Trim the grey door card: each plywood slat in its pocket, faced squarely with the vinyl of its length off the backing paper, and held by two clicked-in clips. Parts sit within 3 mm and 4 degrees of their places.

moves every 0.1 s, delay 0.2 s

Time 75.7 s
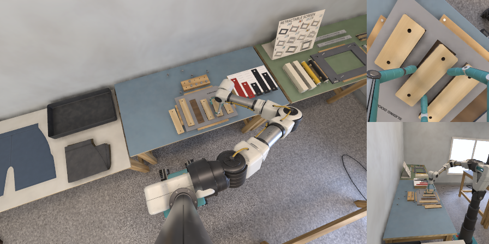C569 R567776389500600503410501455076t500467700i533533693m450518701e620669319

R499501498
R500500497
hold
R500500498499500500500
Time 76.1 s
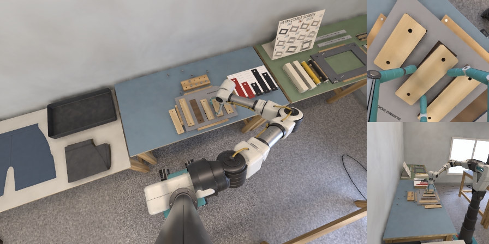C569 R567776388499600502411500455076t500466701i532533692m449516701e621669319

hold
R500500500
R500500499500500498500
R499501499501500496500
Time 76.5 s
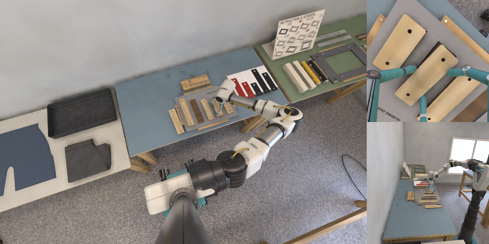C569 R567776388499600501411499455076t500466701i532533692m449516701e620669319

R498501499501500495500
R498501499501500496500t500504500i500499500m498498500
Rm496497500
Rm494497500
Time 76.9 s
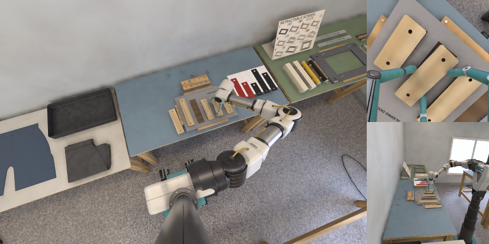C569 R567776389503600502411503455076t500466701i531533691m449516701e620670321

Rt500503499m494497500
Ri500500499
Rt500502500i500500499m497498500
Rt500501500i500500501m500499500
R499500499t500499500i501500501m500501500
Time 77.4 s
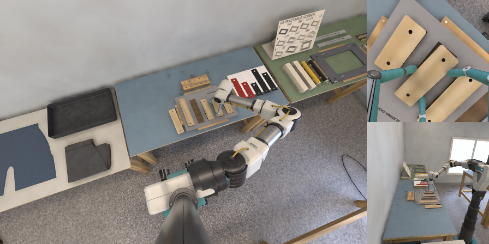C569 R567777389503600502411504455078t500467701i531534690m446515701e619670321

Rt500499500m499501500
R499499499t500498500i502500500m498502500
R499498499t500497500i503501500m497502500
R499496499i504501500
R497488498m497503500
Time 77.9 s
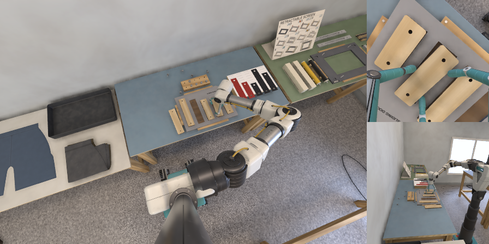C569 R567776388503600502411504455082t500463701i533535691m445516701e619670321

R492480497t500499500i502499502m500503500
R475478491500501500500t500495499i503494505m503507499
R458481485500502500500t500492499i503491506m505508499
R443488481i502491505m506506499e485506517
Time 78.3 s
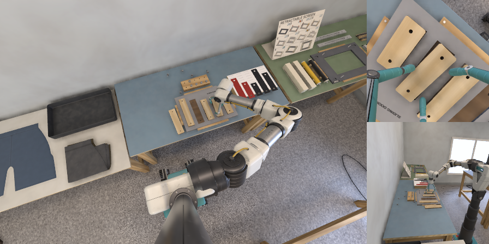C569 R563771387503600502411504455086t500460700i537532694m446522701e619669321

R437494480500502501500i500493503m505503499
R435497479499502501500i500496502m504501500
R434499478499502501500m504500500
R434498477499502501500m504499500
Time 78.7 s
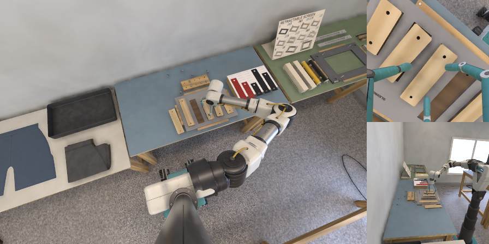C569 R545769382503600502410503457085t500455700i538523699m451527700e614672327

R434499477499502501500m504498500
R435499477499502501500m504498500e466516523
R435499478500502501500t500501500m504498500e463516523
R435498479500502501500m504498500e460515523
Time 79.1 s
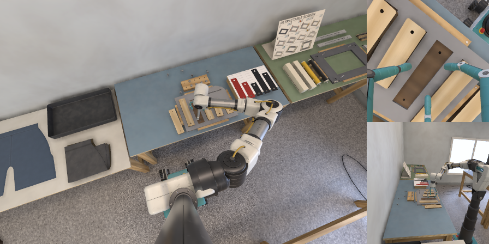C569 R524769375502600501409502459081t500455700i539523699m456525700e603678335

R434499478500502501500m504498500e457516522
R434499478499502501500
R436499478499502501500
R445502481499502501500
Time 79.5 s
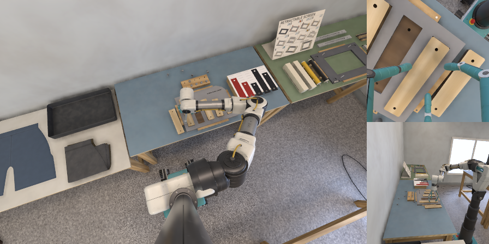C569 R502769368501600501408501461077t500455700i539523699m460523700e588683343

R456506485500502501500
R473506490
hold
R495500497
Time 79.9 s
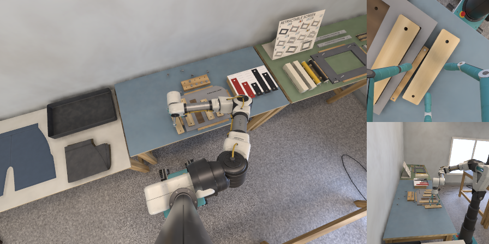C569 R487771363500600500407500463077t500455700i539523699m461523700e576688347

hold
hold
hold
R500505498
R500510498
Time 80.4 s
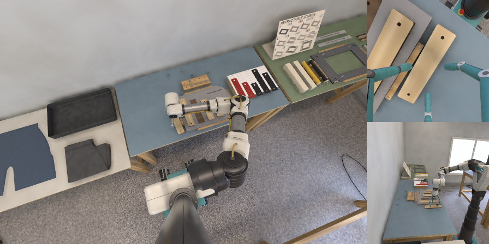C569 R486771363500600500407500463077t500455700i539523699m461523700e575689347

R500515498
R500516498
R498513498
R495508497
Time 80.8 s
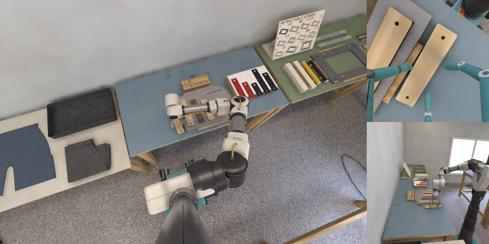C569 R486775362500600500407500464077t500455700i539523699m461523700e575691346

R493504496
R492502495
R494502496
R496504497
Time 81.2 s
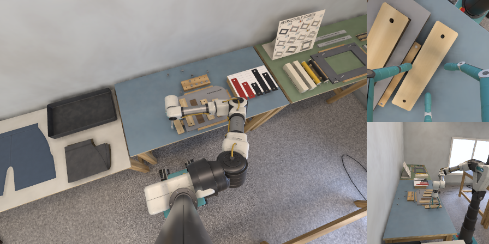C569 R484778362500600500407500463077t500455700i539523699m461523700e573692346

hold
hold
R499500499
hold
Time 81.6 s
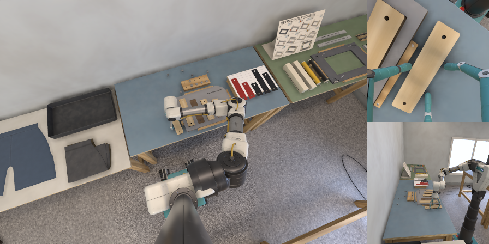C569 R483779361500600500407500463077t500455700i539523699m461523700e573693346

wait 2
Rt500510500i498498501m502498500
Rt500511499
Rt500513498
Rt500513498i499499500m502498500
Ri498498499m503497499
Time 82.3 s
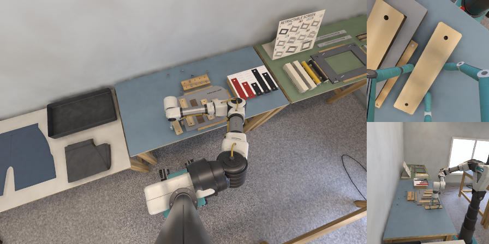C569 R483779361500600500407500463071t500462700i537522700m462522700e573693346

Rt500510499i498495499m504494499
Rt500508499i498492499m505491499
Ri498489499m505488499
Ri497489499m506487499
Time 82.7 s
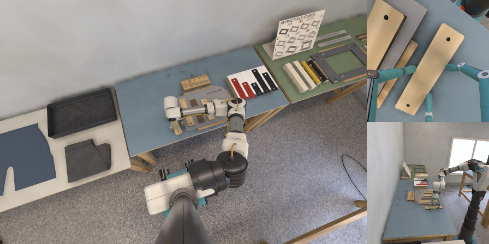C569 R483779361500600500407500463070t500465699i537524700m463524700e573693346

hold
hold
hold
hold
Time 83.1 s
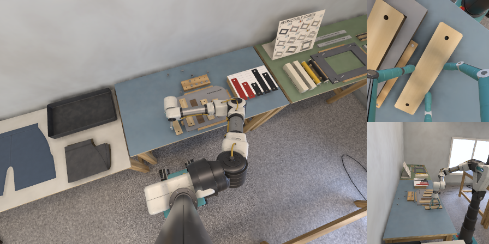C569 R483779361500600500407500463069t500463700i538520699m463521700e573693346

R500499499
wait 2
R500496499
R500491499
R502481500
R507472503
R521472510500501500500
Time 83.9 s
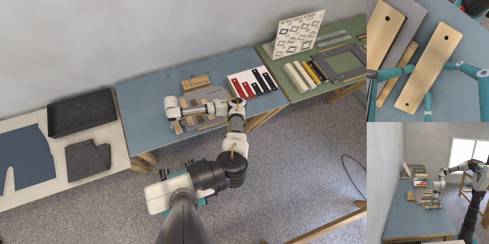C569 R484777361500600500407500463069t500463700i538520699m463521700e573692346

R536478518
R549487525500502500500e542479491
R555493527500502500500
R557497529500502500500
